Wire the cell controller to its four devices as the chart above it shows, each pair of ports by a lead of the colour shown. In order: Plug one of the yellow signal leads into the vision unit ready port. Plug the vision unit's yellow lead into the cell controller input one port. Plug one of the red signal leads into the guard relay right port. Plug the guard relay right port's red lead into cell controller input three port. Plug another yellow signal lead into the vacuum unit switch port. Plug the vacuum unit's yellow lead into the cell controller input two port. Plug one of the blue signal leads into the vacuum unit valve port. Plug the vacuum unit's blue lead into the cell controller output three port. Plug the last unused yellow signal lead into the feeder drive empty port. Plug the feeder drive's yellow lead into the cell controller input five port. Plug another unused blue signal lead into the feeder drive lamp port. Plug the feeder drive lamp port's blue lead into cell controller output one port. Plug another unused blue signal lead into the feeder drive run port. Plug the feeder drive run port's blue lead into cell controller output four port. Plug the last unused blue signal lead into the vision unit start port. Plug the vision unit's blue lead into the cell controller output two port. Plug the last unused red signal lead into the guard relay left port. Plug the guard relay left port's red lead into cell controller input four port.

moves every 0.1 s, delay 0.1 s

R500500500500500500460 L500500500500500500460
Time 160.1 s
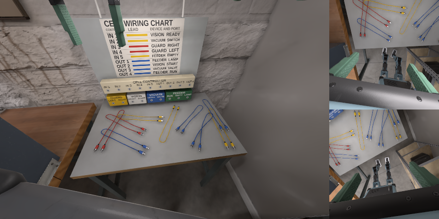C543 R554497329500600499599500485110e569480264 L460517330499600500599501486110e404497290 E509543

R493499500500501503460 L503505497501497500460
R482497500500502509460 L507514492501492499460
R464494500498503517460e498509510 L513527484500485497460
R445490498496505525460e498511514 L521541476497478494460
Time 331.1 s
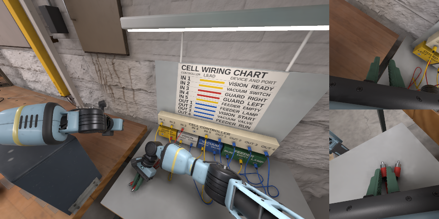C534 R464654307457573447423500564013e551600292 L442598355500575567600500500021e376542281 E500534

R504460521498521499500
R506464529497526499500
R507476532497528499500
R506483532497529499500
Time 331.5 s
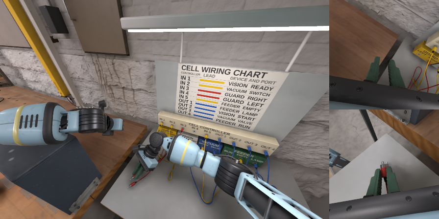C534 R466639317444573461446503584013e562597296 L442598355500575567600500500021e376542281 E500534

R505486529497530499500
R505488526497530499500
R506489524497529499500
R506490523497529500500
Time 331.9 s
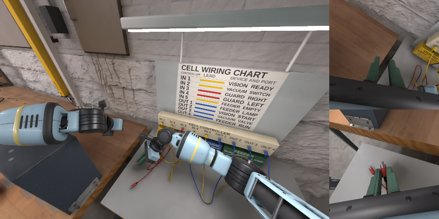C534 R468633329433573486488508599013e571597295 L442598355500575567600500500021e376542281 E500534

R506491522497530500500
R506492521496530501500
R505491520497529501500
R506492520497529501500
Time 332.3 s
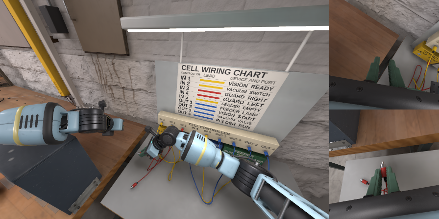C534 R471630338433573512531513594013e574599294 L442598355500575567600500500021e376542281 E500534

R507493521497530501500
R508496521497530502500
R508498520497530502500e491507496
R508505519497529502500
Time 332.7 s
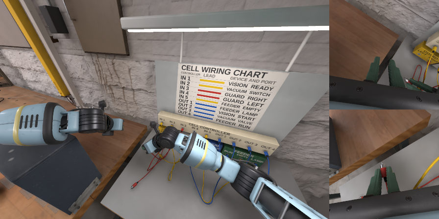C534 R474627347443573538568517571013e572602292 L442598355500575567600500500021e376542281 E500534

R508511517498529502500
R507517513498530502500
R506521509499530502500
R507524507499530503500
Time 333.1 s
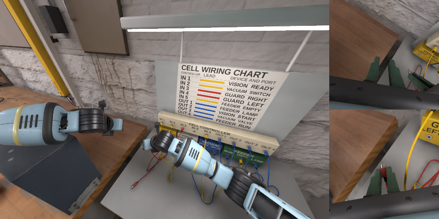C534 R477632354461573556591522534013e563608287 L442598355500575567600500500021e376542281 E500534

R508525509499530503500
R511525515500529502500
R514522523500529502500e473498497
R519516533500528503500e473489506
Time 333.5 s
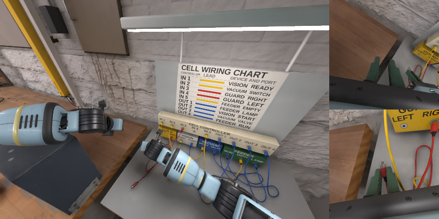C534 R481642360486572568596526492013e552611282 L442598355500575567600500500021e376542281 E500534

R522510541500525503500e473481512
R519505536500516501500
R514502526500507500500
R507500514
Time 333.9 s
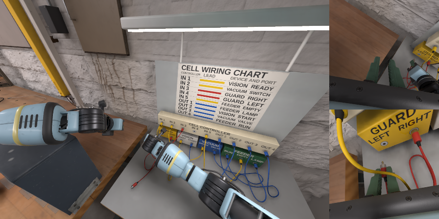C534 R489646376505572570588529463013e543604287 L442598355500575567600500500021e376542281 E500534

R502500505
hold
R500500500
hold
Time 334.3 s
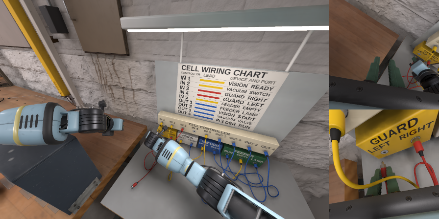C534 R490646378506572570588529463013e543603287 L442598355500575567600500500021e376542281 E500534

hold
hold
hold
R506500502
R512500504501500501500
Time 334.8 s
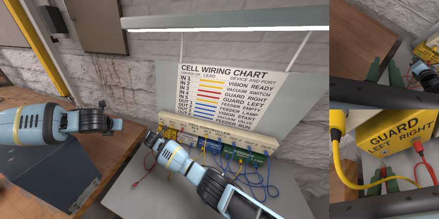C534 R490645378506572570588529463013e544603288 L442598355500575567600500500021e376542281 E500534

R511501506
R506501507
R503499509
R504499511
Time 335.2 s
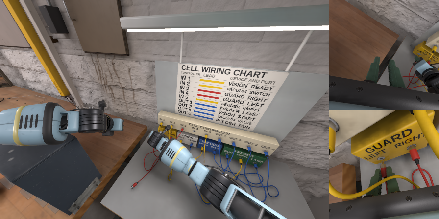C534 R494646381505571570588530463013e545603288 L442598355500575567600500500021e376542281 E500534

R505500512
R505500512
R505500510
R504500508
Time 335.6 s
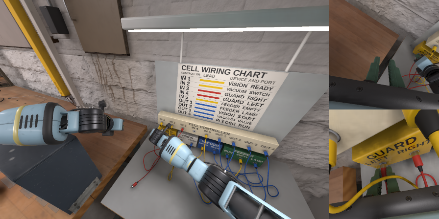C534 R495646385505572570588530463013e544601290 L442598355500574567600500500021e376542282 E500534

hold
hold
hold
R502500503500500500515
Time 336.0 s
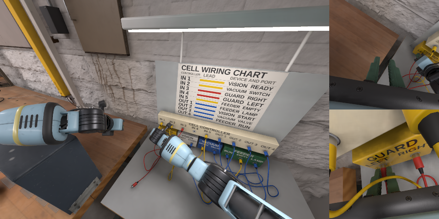C534 R495646385505572570588530463013e545601290 L442598355500574567600500500021e376542282 E500534

R500499499500500500513
R496493488
R493486475500499500500
R486483462500492499500e520519488
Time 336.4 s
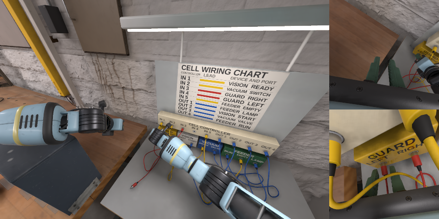C534 R494642379504572570588530464026e547604288 L442598355500575567600500500021e376542281 E500534

R480483454499484498500e524519488
R480475459498477498500e525512493
R483465470498473498496e525501502
R487460482499470497500e525491512
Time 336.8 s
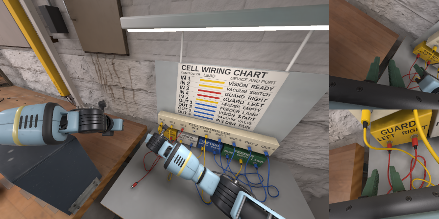C534 R486631362485573567596527492022e558609285 L442598355500574567600500500021e376542281 E500534

R491462490499468496500e524484517
R492466491499468496500e522483517
R490470487500468497500e519483514
R487481480500468497500e516487510
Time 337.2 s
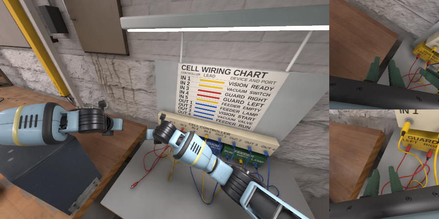C534 R482617356461575553591521537022e567602292 L442598354500575567600500500021e376542281 E500534

R485488475501468497500e513489507
R485496473501468497500
R486499473501469497500
R486501472502469497500
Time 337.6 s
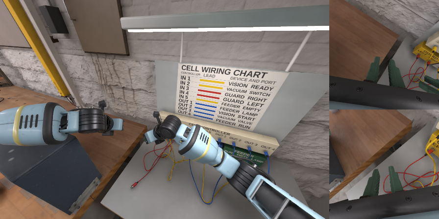C534 R476615345444577532565516575022e571598295 L442598355500575567600500500021e376542281 E500534

R486501472502468497500
R487501472502468498500
R487502471503469498500
R487502470504469498500
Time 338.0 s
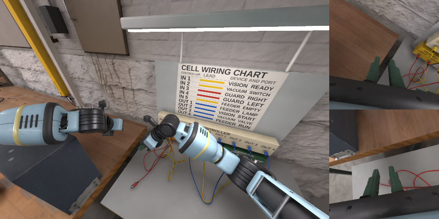C534 R471615333438578506524511596022e570596296 L442598355500575567600500500021e376542281 E500534

R487503469504468498500
R487508469503468499500
R488515469503469499500
R491527475504470500500
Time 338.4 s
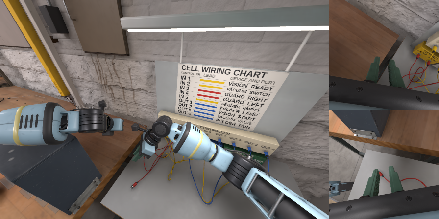C534 R466619319443580482477506597022e565594298 L442598355500575567600500500021e376542281 E500534

R495539483504470500500
R499551490503472500500
R501557495503475501500
R502550498503483501500
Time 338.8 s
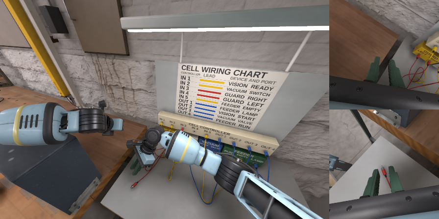C534 R465639314453580463440502580022e556597295 L442598355500575567600500500021e376542281 E500534

R502535499502491500500
R501519499
hold
hold
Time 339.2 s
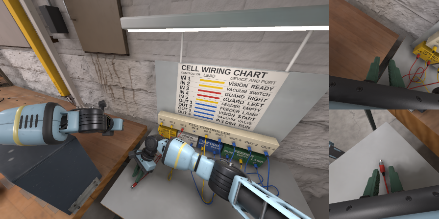C534 R465649314456581461433500575022e553599293 L442598355500575567600500500021e376542281 E500534

hold
R497509493500499500500
R495518487500498500500
R495521488
R497516495
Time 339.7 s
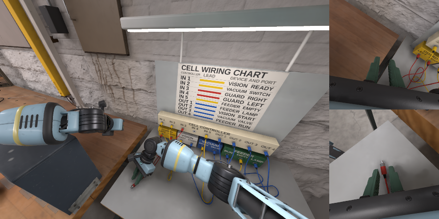C534 R464654310457581460432501573022e551602291 L442598355500575567600500500021e376542281 E500534

R499509499
hold
hold
R500500500501500500478
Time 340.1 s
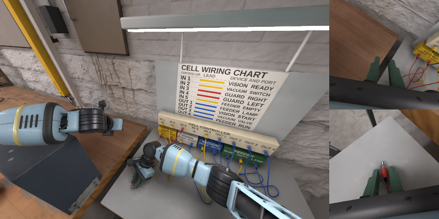C534 R463657310457581460432500573022e550602290 L442598355500575567600500500021e376542281 E500534

hold
hold
hold
hold
hold
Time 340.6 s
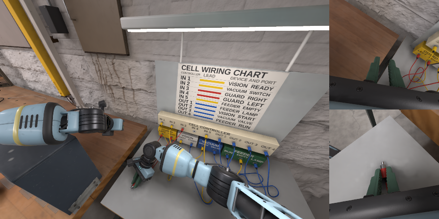C534 R463657310457581461432500573012e551602290 L442598355500575567600500500021e376542281 E500534

R501489501
R504478503500502501500
R516469510500511501500
R529466517499520500500e547498506
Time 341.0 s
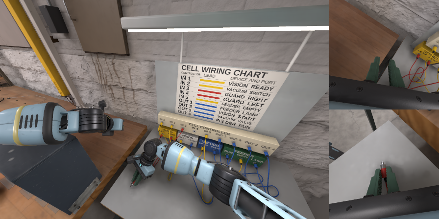C534 R466649312454581464437499578012e557602292 L442598355500575567600500500021e377542281 E500534

R535470522499526500500
R533478522499529500500
R529484519499530500500
R526487517500530500500
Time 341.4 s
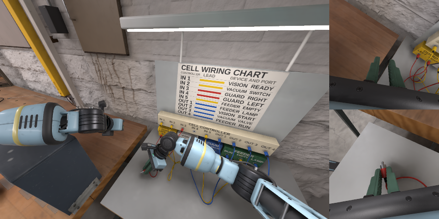C534 R480639320443581485475500597012e577602291 L442598355500575567600500500021e376542281 E500534

R524489516500531500500
R522489516500531500500
R521490515500531500500
R520491514499531500500
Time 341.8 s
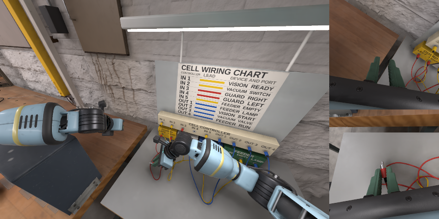C534 R489634327443581512521499598012e588604286 L442598355500575567600500500021e376542281 E500534

R521491513499531500500
R521491513500530500500
R521492513500531500500
R521492512499531500500
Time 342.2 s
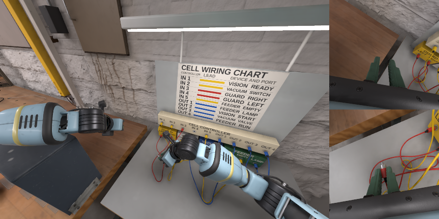C534 R498630333454581536562500578012e590607282 L442598355500575567600500500021e376542281 E500534

R522491511499531499500
R522491511500531499500
R523490511500531500500
R525490511500531500500
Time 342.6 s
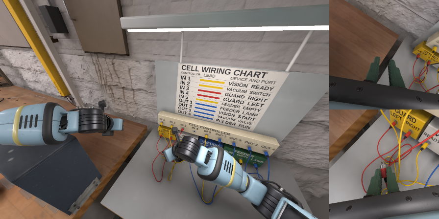C534 R508626338475581553591500542012e587610280 L442598355500575567600500500021e376542281 E500534

R527490512499531500500
R529489512499530499500
R533486514500530499500
R537484516500530499500
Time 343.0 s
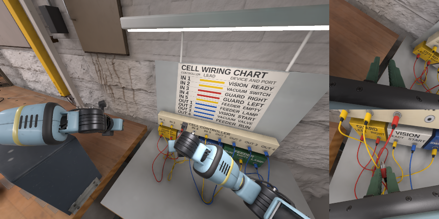C534 R521620344501582558600500497012e582610282 L442598355500575567600500500021e376542281 E500534

R542486521499528500500e498490511
R544489526499525500500e504488511
R534499526500516500500
R519507521500507500500
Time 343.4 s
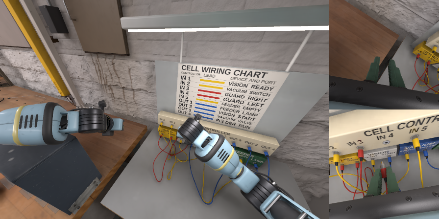C534 R538616354521582553593500463012e582607286 L442598355500575567600500500021e376542281 E500534

R508507512
R502502504
hold
hold
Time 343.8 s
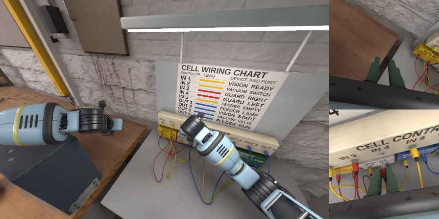C534 R540618357522582553592500461012e583606286 L442598355500575567600500500021e376542281 E500534

hold
hold
R500500500
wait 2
R503500504
R508501510
R509501513
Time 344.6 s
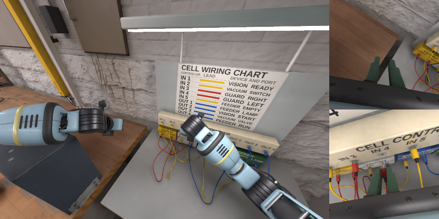C534 R541618359522582553592500461012e583606286 L442598355500575567600500500021e376542281 E500534

R507500512
R506499511
R505500512500500500500
R505500511
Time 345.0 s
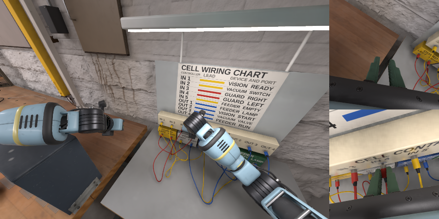C534 R543618364522583552592500462012e583604288 L442598355500574567600500500021e376542282 E500534

hold
hold
R501500503501501499515
R500499499501500499514
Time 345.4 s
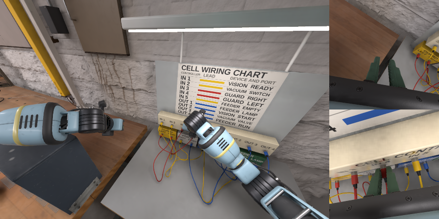C534 R544618364522583551592499461012e583604288 L442598355500574567600500500021e376542282 E500534

R497493494
R493485486500500500500
R490473479
R487464476500500501500e510478515
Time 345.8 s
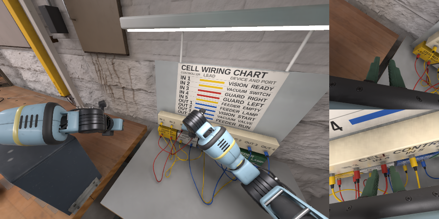C534 R541612359522583552592499461026e582604288 L442598355500575567600500500021e376542281 E500534

R487462477e531448528
R491464479500500500495e535432531
R494471481e524440522
R494478484e513456514
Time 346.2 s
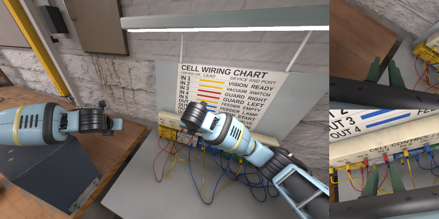C534 R537598349522582553592500462021e593580299 L442598355500575567600500500021e376542281 E500534

R496485490e506473508
Re502489503
hold
hold
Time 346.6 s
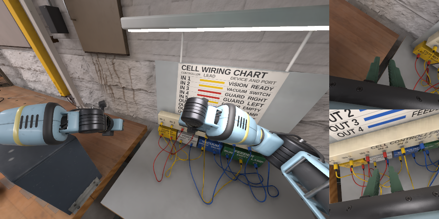C534 R536594347522583552592500462021e595573301 L442598355500575567600500500021e376542281 E500534

hold
R500500499
hold
hold
hold
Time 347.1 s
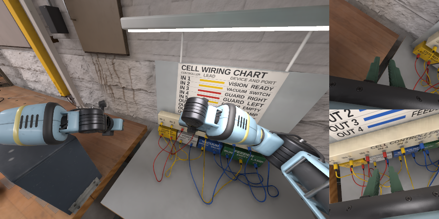C534 R536594347522583552592500462021e595574301 L442598355500575567600500500021e376542281 E500534

hold
hold
hold
hold
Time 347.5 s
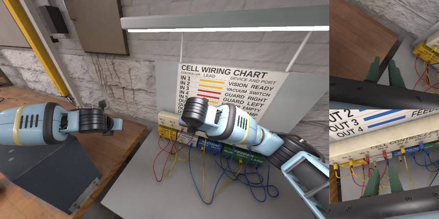C534 R536594347522583552592500462021e595574301 L442598355500575567600500500021e376542281 E500534

hold
hold
